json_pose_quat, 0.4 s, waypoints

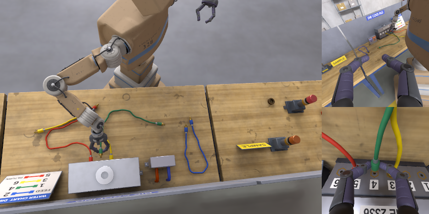R 212 -652 69, 32 -37 -87, 75 66 0, 15, tips 0 -16 146, 0 15 146. L 261 252 358, 23 -94 -25, -96 -17 -24, 30, tips 0 24 146, 0 -23 147. Base. Camera 430 -712 1426, -6 33 -94, 82 55 14
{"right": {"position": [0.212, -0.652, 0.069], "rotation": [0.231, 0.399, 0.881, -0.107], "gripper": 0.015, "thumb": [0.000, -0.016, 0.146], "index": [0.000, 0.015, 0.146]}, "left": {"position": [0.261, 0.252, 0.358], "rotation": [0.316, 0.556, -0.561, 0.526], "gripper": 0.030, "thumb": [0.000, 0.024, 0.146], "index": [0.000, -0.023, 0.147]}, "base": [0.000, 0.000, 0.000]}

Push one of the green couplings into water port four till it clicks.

{"right": {"position": [0.213, -0.651, 0.069], "gripper": 0.000, "thumb": [0.000, -0.004, 0.141], "index": [0.000, -0.003, 0.138]}, "left": {"rotation": [0.316, 0.556, -0.561, 0.527], "gripper": 0.031, "thumb": [0.000, 0.024, 0.147]}}
